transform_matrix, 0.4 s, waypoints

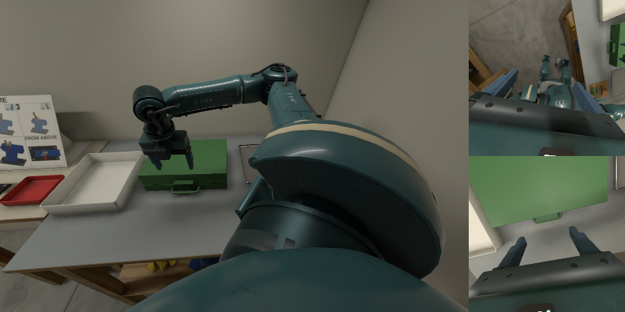R 411 -304 165, 9 -12 -99, -85 -52 -1, 86. L 309 169 563, 0 0 -100, 0 -100 0, 110. Base. Head -60 41. Camera 71 -73 519, 38 -66 -65, -87 -50 0
right matrix: 0.517 -0.852 0.087 0.411 -0.843 -0.524 -0.123 -0.304 0.150 -0.010 -0.989 0.165; gripper: 0.086
left matrix: 1.000 0.001 0.001 0.309 0.001 -1.000 -0.001 0.169 0.001 0.001 -1.000 0.563; gripper: 0.110
base: 0.000 0.000 0.000
head: -1.051 0.710

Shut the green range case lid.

done
